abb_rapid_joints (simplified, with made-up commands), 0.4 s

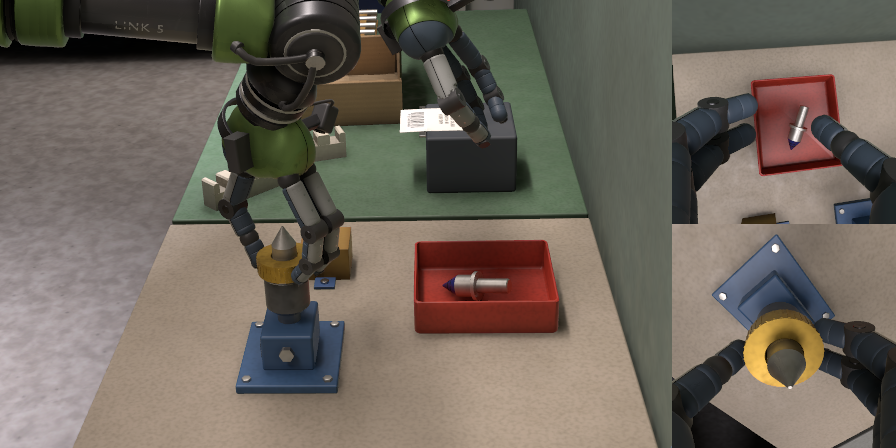R joints -29 40 40 23 -107 43, 555 83 111, 8 -2 -100, 97 -22 8, 42, tips 0 -31 145, 12 28 146, -12 27 145. L joints 14 16 84 46 -77 74, 678 282 184, 51 5 -86, 18 -98 5, 37, tips 0 28 145, 12 -26 147, -12 -27 147. Torso joints 810. Camera 998 -705 598, -39 80 -45, 91 42 -5
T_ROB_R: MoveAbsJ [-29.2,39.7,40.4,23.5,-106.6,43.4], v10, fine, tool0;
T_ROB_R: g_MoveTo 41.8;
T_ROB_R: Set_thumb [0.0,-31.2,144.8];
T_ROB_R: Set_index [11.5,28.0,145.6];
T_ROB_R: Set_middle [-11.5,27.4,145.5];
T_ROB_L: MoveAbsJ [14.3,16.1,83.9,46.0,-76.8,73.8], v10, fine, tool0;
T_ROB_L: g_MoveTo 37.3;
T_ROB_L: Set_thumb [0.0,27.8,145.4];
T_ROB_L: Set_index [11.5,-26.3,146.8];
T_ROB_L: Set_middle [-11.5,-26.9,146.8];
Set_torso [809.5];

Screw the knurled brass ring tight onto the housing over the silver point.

T_ROB_R: MoveAbsJ [-27.3,28.6,59.4,35.5,-85.3,92.4], v200, fine, tool0;
T_ROB_R: g_MoveTo 27.1;
T_ROB_R: Set_thumb [0.0,-2.2,134.9];
T_ROB_R: Set_index [11.5,4.3,138.0];
T_ROB_R: Set_middle [-11.5,4.6,137.8];
T_ROB_L: MoveAbsJ [14.2,16.1,83.9,46.0,-76.8,73.7], v10, fine, tool0;
T_ROB_L: Set_thumb [0.0,27.4,145.6];
T_ROB_L: Set_index [11.5,-26.7,146.9];
T_ROB_L: Set_middle [-11.5,-27.4,146.7];
